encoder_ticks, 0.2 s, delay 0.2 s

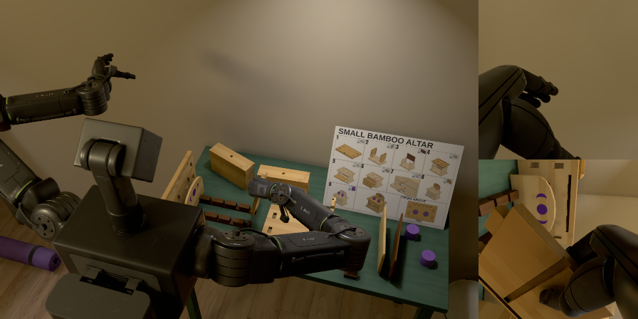R joints 55 52 -83 97 -74 14 78, 554 -121 187, 72 19 -66, -18 98 10, 8, tips 13 27 105, 18 48 106, 3 47 105, -10 44 103, -23 43 92. L joints 154 62 -133 131 39 -75 152, 539 272 621, 86 -27 -43, -41 -87 -28, 81, tips 13 10 103, 18 -89 104, 3 -89 105, -11 -90 102, -24 -88 86. Torso joints 847. Base. Camera -416 -428 1342, 66 25 -70, 30 -95 -6
2669,2637,1104,3148,1206,2203,2933,8,13,27,105,18,48,106,3,47,105,-10,44,103,-23,43,92,3800,2750,531,3534,2497,1198,3781,81,13,10,103,18,-89,104,3,-89,105,-11,-90,102,-24,-88,86,847,0,0,2048

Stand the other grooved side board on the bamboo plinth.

2530,2661,1066,3171,985,1805,2801,0,13,41,100,17,40,104,4,46,105,-10,41,101,-23,43,92,3799,2749,531,3534,2497,1197,3781,81,13,10,103,18,-89,104,3,-89,105,-11,-90,102,-24,-88,86,847,0,0,2048
